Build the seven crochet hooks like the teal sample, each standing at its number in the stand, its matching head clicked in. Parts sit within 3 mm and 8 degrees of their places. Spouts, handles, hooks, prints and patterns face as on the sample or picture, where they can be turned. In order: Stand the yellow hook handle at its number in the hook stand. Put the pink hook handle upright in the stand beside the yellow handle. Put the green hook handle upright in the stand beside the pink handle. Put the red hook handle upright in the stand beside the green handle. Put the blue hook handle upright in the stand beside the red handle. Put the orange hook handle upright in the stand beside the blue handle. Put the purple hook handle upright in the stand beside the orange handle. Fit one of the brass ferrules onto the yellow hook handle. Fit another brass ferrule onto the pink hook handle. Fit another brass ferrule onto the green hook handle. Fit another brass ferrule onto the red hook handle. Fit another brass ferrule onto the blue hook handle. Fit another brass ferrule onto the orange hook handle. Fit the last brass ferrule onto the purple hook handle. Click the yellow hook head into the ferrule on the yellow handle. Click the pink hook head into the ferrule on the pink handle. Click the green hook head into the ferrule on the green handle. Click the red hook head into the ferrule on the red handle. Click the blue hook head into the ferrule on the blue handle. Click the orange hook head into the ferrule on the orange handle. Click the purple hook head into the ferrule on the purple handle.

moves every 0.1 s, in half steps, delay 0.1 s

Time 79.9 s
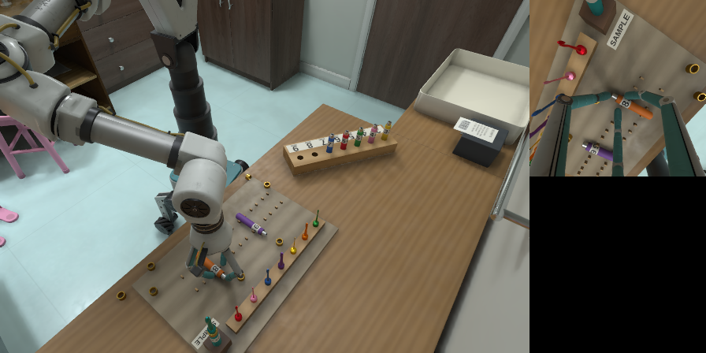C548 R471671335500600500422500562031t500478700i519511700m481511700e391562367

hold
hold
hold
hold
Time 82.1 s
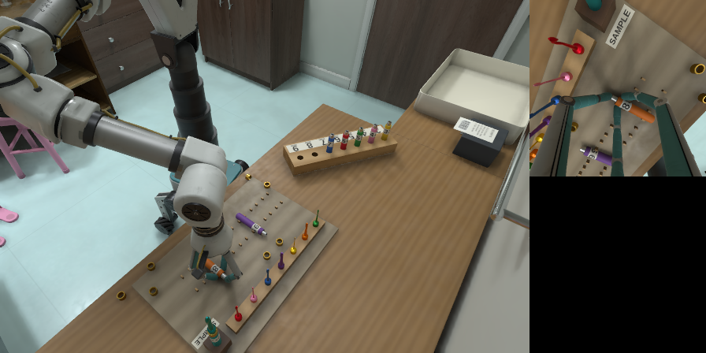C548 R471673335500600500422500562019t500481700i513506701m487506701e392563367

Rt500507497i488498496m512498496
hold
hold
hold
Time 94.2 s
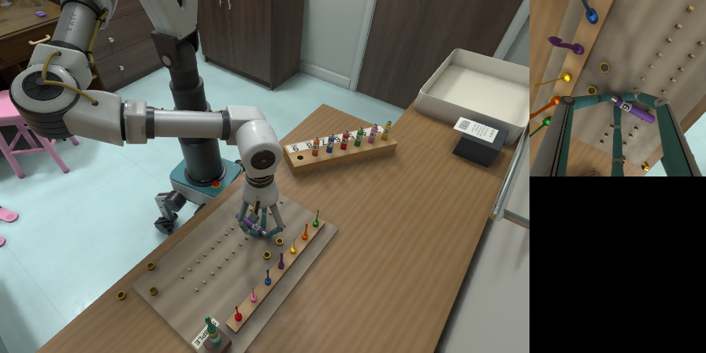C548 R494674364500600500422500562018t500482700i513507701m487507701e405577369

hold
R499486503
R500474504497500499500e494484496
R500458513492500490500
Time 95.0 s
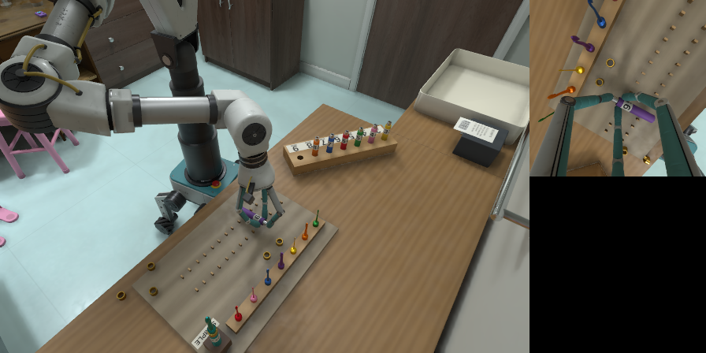C548 R496665368512599489423516562018t500484699i513508701m487508701e400572368

R530450606458500449500
R534454609460500449500
R534458609458500449500
R536460608457500448500
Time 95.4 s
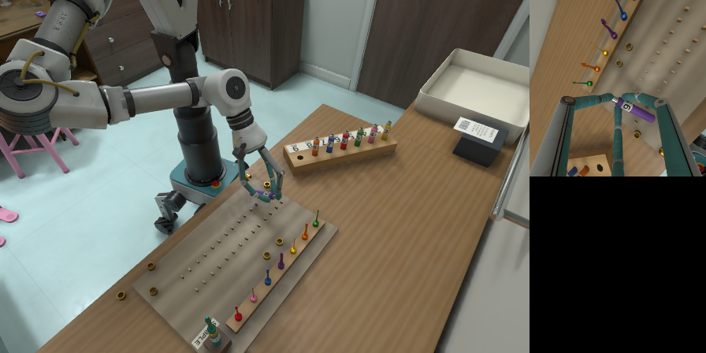C548 R502656383538587467432550554018t500484699i513508701m487508701e394575370

R536460608457500448500
R537462606457500446500
R536462604457500448500
R538464603457500448500e559610561
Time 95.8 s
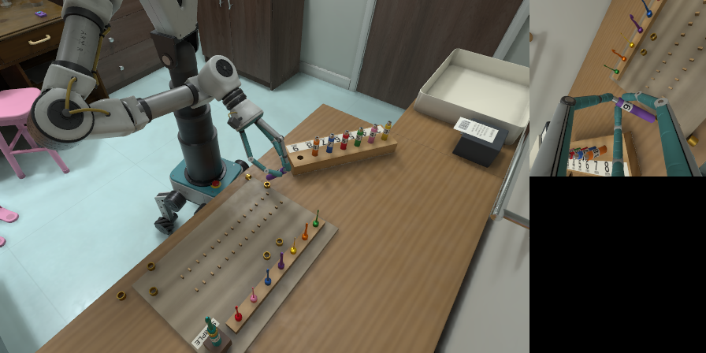C548 R510649399560562449451578539018t500484699i513508701m487508701e399591376

R538464603457500448500e565602568
R537468601457500448500e569594571
R536476598458500449500e566584574
R532490586464500456500
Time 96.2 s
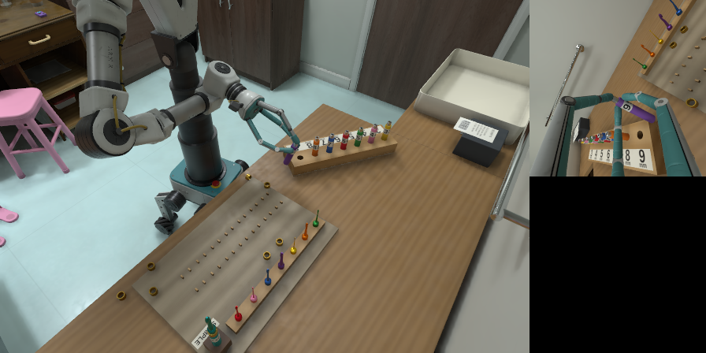C548 R516642413572533439474594521018t500484699i513508701m487508701e410610387

R527504569470500464500
R517514547478500474500
R510518526486498484500
R502512512
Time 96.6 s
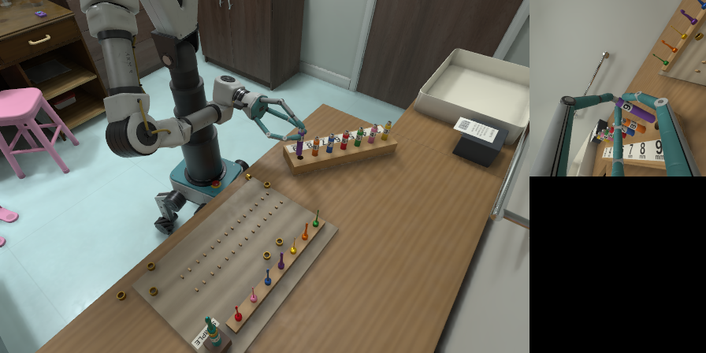C548 R521641425576503435497600502018t500484699i513508701m487508701e418620398

hold
R499500503499500498500
hold
hold
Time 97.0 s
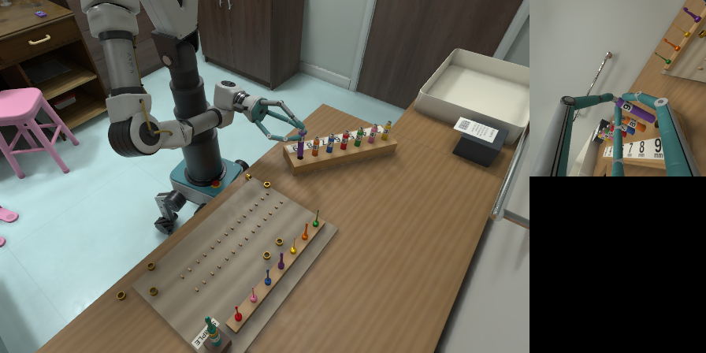C548 R521642426577500436500600500018t500484699i513508701m487508701e419622400

hold
hold
hold
R501498502
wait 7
R503502503501500504500
R506506504503500508500
R506516504505500507500
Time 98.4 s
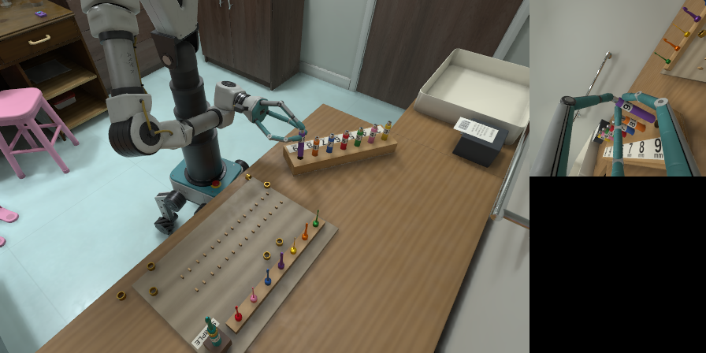C548 R522643426577501436499600500018t500484699i513508701m487508701e419622400

R504522505504500505500
R501530504
R501532502
R501534502
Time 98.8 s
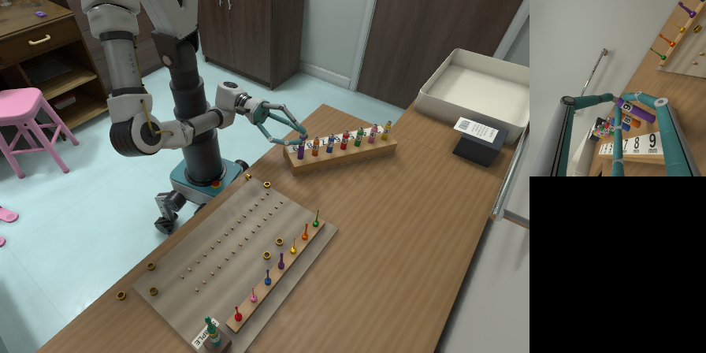C548 R522647426576504436496600502018t500484699i513508701m487508701e419622401

R499534503
R499528503
R499520503
Re503498497
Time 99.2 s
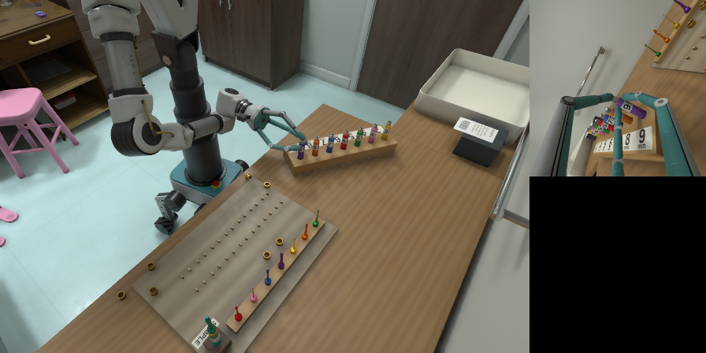C548 R522652426576504436496600502018t500484699i513508701m487508701e419624402

hold
hold
hold
R499498503t500494500i505503500m495503500
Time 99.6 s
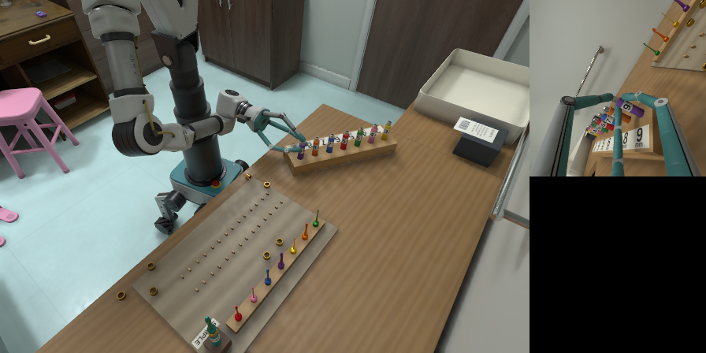C548 R523653426576504436496600503018t500484699i513508701m487508701e420624402

Ri506503500
Rm494503500
Rt500498500i503502500
Ri501500499m499500499
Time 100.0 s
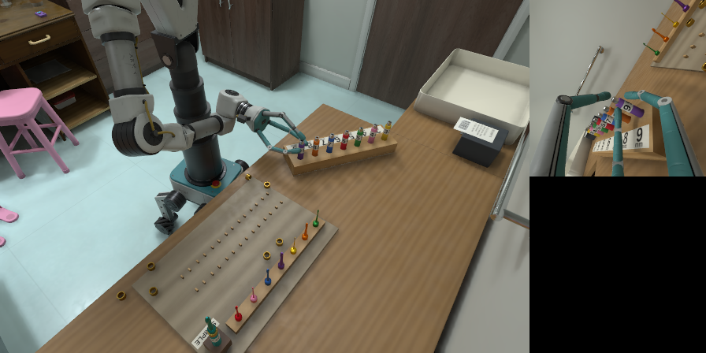C548 R523653426576504436496600503031t500478699i519511701m481511701e420624402

hold
Rt500501500
Ri500500499
hold
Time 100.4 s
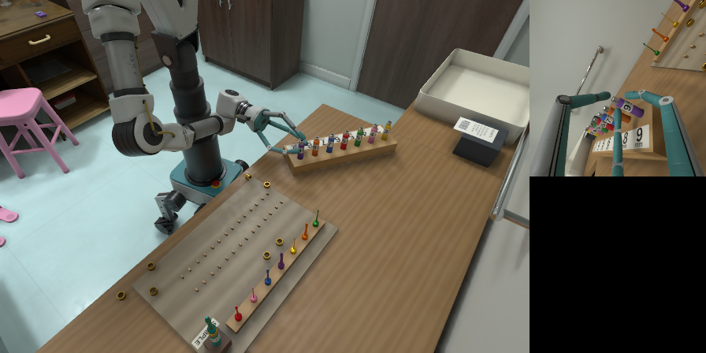C548 R522653426576504436496600503031t500478699i519511700m481511700e420624402

hold
hold
hold
hold
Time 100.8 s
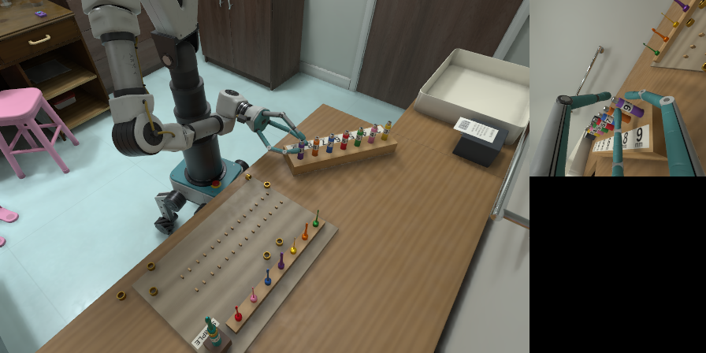C548 R522653426576505436496600503030t500478699i519511699m481511700e420624402

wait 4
R491494510t500502500i498499500m502498500
R480490514501500502500i496498499m504497499
R462484514508500505500t500508498i490494497m510494497
R449482502519502510500t500501500i498499500m502499500
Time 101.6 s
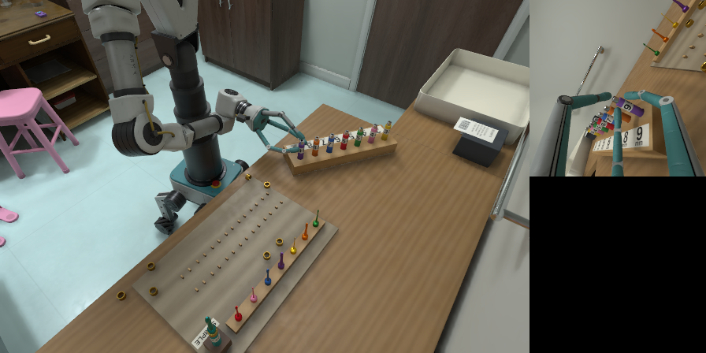C548 R521653427576505436496600503026t500480699i517510699m483510699e419624403

R441486462534502517500t500506498i493496498m507496498
R443494421546504526500t500497502i504502502m496503502e416426418
R447500390554506531500t500498501e408396400
R453504377559510534500e410376399
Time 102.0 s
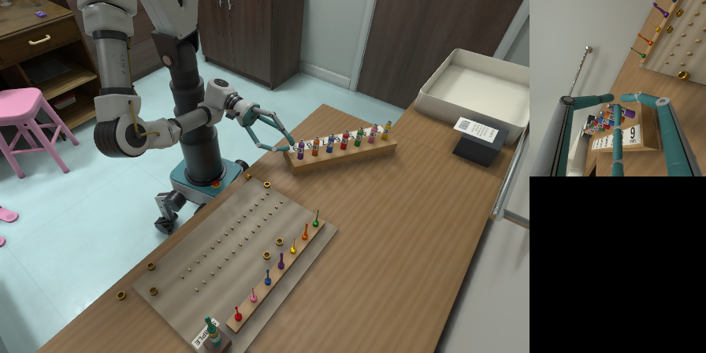C548 R513652422575522437487597519013t500485698i511506698m489506698e410619396

R456506374559512534500t500499500m498501500e412364407
R457506373559514534500e418354415
R459506372558516536500
R459508372556518537500
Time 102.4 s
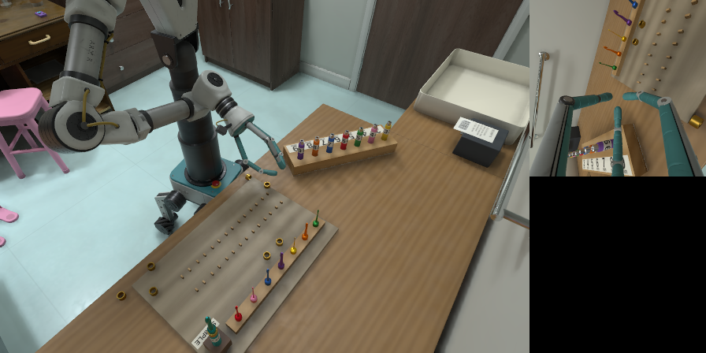C548 R505656401564555446471582550023t500482699i515509700m484509699e396598380

R459508370557520539500
R461510370555520539500
R464510368553522540500
R470512366552524543500
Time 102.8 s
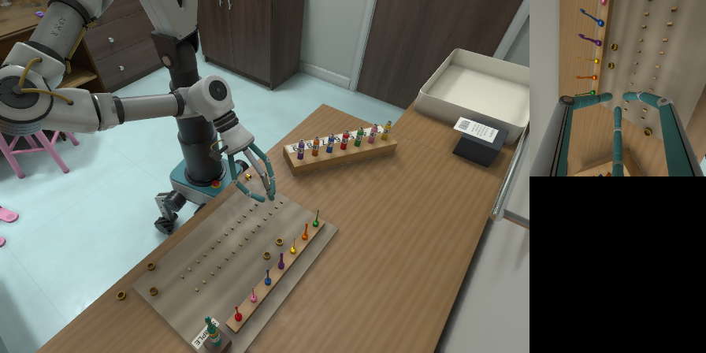C548 R497660380543582462463554575023t500482699i515509700m484509699e387576371

R484516370550524543500
R501518376547524542500
R520518399541522536500
R531516422533518531500
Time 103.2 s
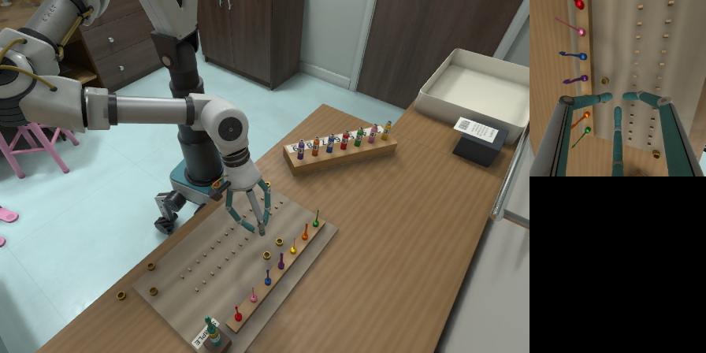C548 R493664358518597483465522591023t500482699i516509700m484509699e391570369

R531510450524512523500
R526506471514508516500
hold
R506500498501502504500
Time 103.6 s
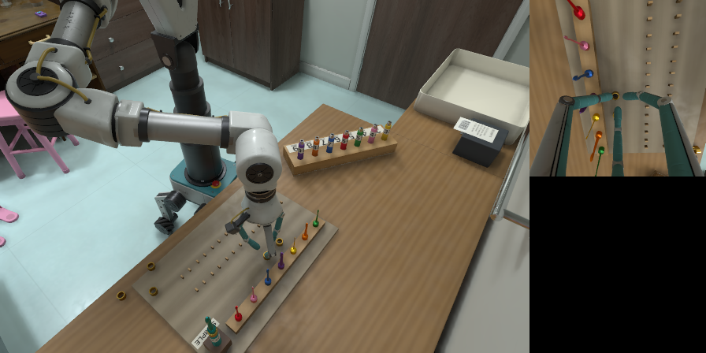C548 R496667349503600498470503595023t500482699i516509700m484509699e407575369

hold
hold
hold
R501496502500500500500
hold
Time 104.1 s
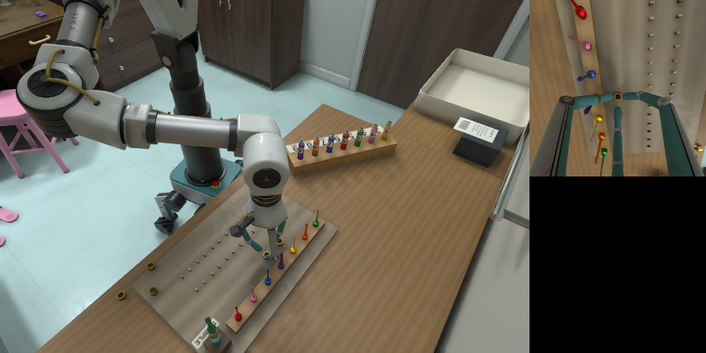C548 R498667348500600500471500596023t500482699i516509700m484509699e409576369

hold
hold
R499506503
R499516503
R499526503
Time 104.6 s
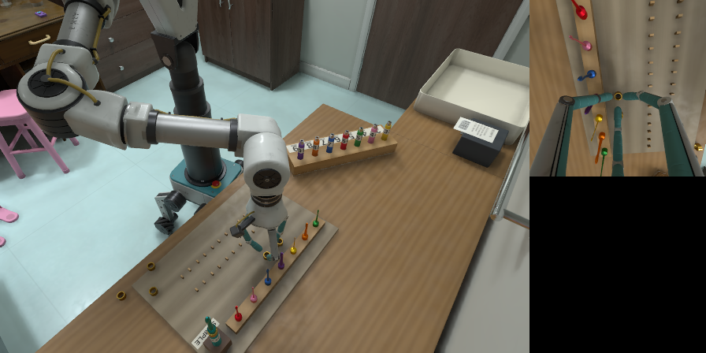C548 R498667347500600500471500596023t500482699i516509700m484509699e409576369

R499530503
R498526501
R499518503
R499508503
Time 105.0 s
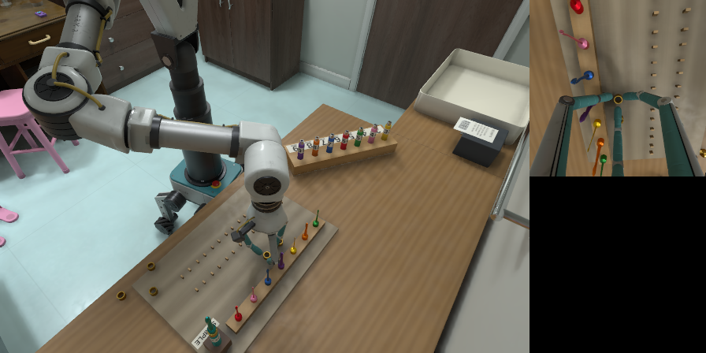C548 R498672347500600500471500596023t500482699i516509700m484509699e410578369

Re504494499
hold
hold
hold
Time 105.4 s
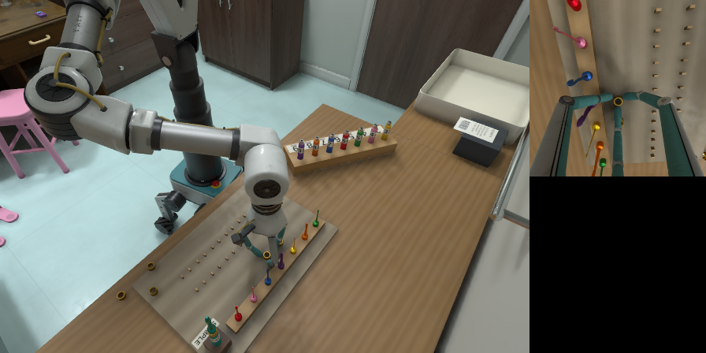C548 R498674347500600500471500596023t500482699i516509700m484509699e411577369

hold
Rt500505500i495497500m504498500
hold
Rt500505500i495497500m504498500
Rt500501500i499500500m500499500
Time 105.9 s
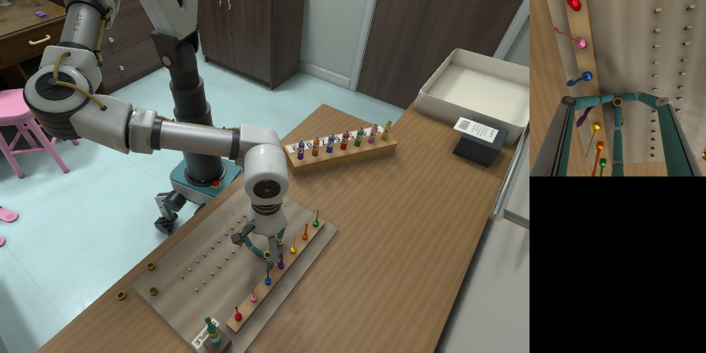C548 R498674347500600500471500596016t500485699i512507700m487508699e411577369

Rt500504499i494497498m505497498
Rt500508497i489493495m511494496
Rt500511496i486491494m515492494
hold
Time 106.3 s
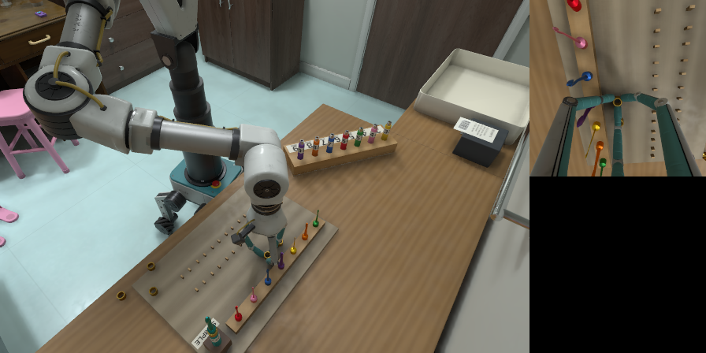C548 R498674347500600500471500596014t500487699i511507699m487507699e411577369

hold
hold
R499486503t500513495i483489492m517490493
R499472503i482489492m518490493
R499448503500506500500
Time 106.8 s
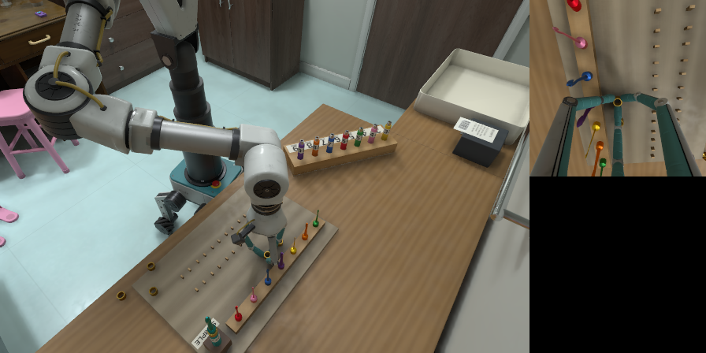C548 R498674347500600500471500596013t500487699i510506699m488507699e411577369

R500426504500512500500m519490492
R505400509500518500500
R511380519500522500500
R524372532500526500500
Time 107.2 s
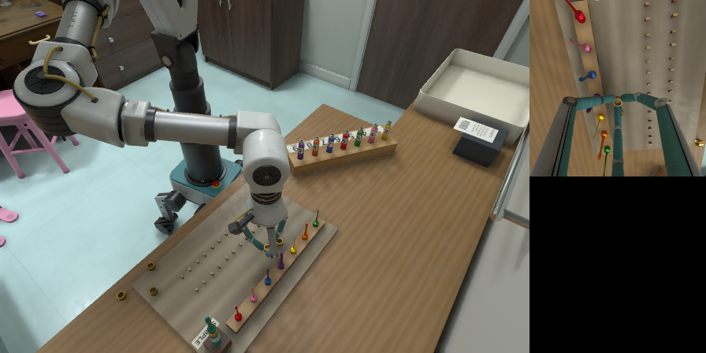C548 R498663348500600500477500597012t500488698i510506699m488507699e409573368

R537376548501528502500
R553392568501528502500
R565410583501526502500
R574432596500526500500
